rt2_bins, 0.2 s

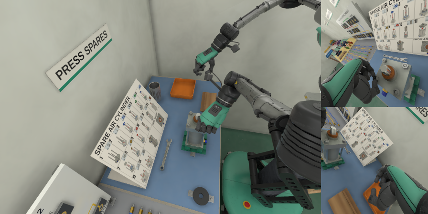R 480 -227 230, -1 1 -100, 90 43 0, 8, tips 17 30 106, 18 64 108, 6 44 74, -10 40 66, -21 39 60. L 441 75 186, 1 -1 -100, -59 -81 0, 1, tips 17 -35 105, 19 -58 108, 6 -43 69, -10 -40 61, -21 -40 55. Base. Camera 475 452 729, 25 -63 -74, -96 -26 -10

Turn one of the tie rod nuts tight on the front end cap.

0 128 128 128 128 128 128 234 128 128 128 128 128 128 128 128 128 128 128 128 128 128 128 130 129 127 128 128 59 255 128 128 128 128 128 128 128 128 126 128 127 126 128 127 126 128 128 128
